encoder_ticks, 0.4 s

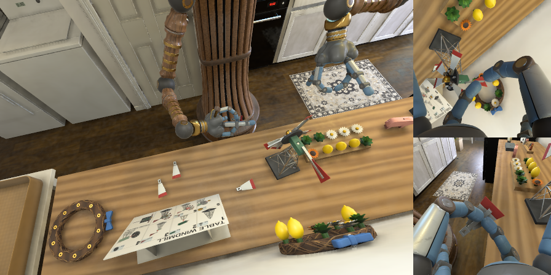R joints 70 28 -75 104 101 -91 63, 552 -95 940, -13 95 -29, 75 -10 -65, 1, tips 0 -10 162, 137 0 163, 0 11 163, -130 0 170. L joints 62 84 -77 138 57 -90 -17, 649 237 1151, 64 -1 -77, -2 100 -3, 13, tips 0 16 163, 146 0 157, 0 -16 163, -146 0 158. Torso joints 334. Base. Camera 1042 -287 1754, -47 2 -88, 20 97 -9
2848,2365,1197,3235,3195,1011,2766,1,0,-10,162,137,0,163,0,11,163,-130,0,170,2758,3002,1168,3618,2694,1019,1853,13,0,16,163,146,0,157,0,-16,163,-146,0,158,334,0,0,2048

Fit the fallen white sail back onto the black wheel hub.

2754,2361,1278,3075,3373,1032,2659,0,0,-7,160,137,0,163,0,6,159,-132,0,170,2758,3003,1170,3618,2695,1019,1853,12,0,15,163,147,0,157,0,-16,163,-145,0,158,333,0,0,2048
